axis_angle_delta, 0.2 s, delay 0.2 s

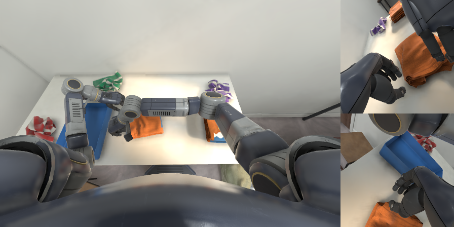R 285 246 90, 1 -2 -100, -16 99 -2, 22, tips 15 28 124, 21 65 126, 4 65 125, -13 66 121, -28 68 110. L 429 282 91, 2 -10 -99, -17 98 -11, 22, tips 15 -28 124, 21 -66 125, 4 -65 125, -13 -66 122, -28 -68 109. Base. Head 0 62. Camera 98 2 660, 47 0 -88, 0 -100 0

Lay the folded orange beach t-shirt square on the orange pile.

right position: -0.1 -2.1 1.1; rotation: 0.18 0.04 -0.98 2.5; gripper: 2.3; thumb: 0.0 0.0 0.0; index: 0.0 0.0 0.0; middle: 0.0 0.0 0.0; ring: 0.0 0.0 0.0; little: 0.0 0.0 0.0
left position: 0.6 0.0 1.2; rotation: 0.98 0.18 0.01 3.2; gripper: 2.2; thumb: 0.0 0.0 0.0; index: 0.0 0.0 0.0; middle: 0.0 0.0 0.0; ring: 0.0 0.0 0.0; little: 0.0 0.0 0.0
base: 0.0 0.0 0.0
